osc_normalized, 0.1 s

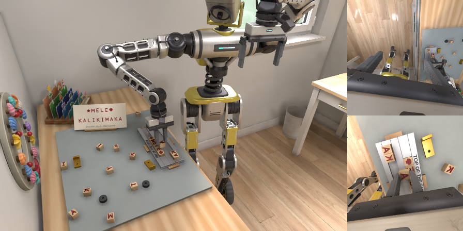R 304 -322 78, 17 4 -98, 28 -96 1, 25. L 442 -14 475, 0 0 -100, 0 -100 0, 110. Base. Camera 1157 -405 766, -83 13 -54, 15 99 0

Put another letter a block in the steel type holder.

[0.008, 0.049, -0.020, 0.000, 0.000, 0.000, 0.98, 0.000, 0.000, 0.000, 0.000, 0.000, 0.000, -1.00, 0.000, 0.000, 0.000]
